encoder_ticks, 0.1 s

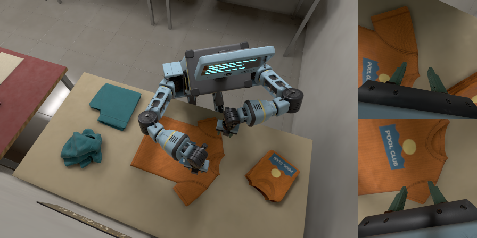R joints 142 34 -91 78 -78 101 -110, 600 -221 137, -1 0 -100, 41 91 0, 54. L joints 148 11 -93 102 111 -87 65, 428 -18 105, 0 0 -100, 41 91 0, 54. Torso joints 263. Base. Camera 860 -321 1239, -45 5 -89, 17 99 -3
3665,2436,1017,2939,1160,3199,793,54,3727,2178,985,3208,3313,1059,2788,54,263,0,0,2048

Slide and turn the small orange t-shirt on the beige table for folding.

3627,2391,1004,2853,1131,3166,774,49,3709,2159,978,3234,3291,1080,2800,49,263,0,0,2048
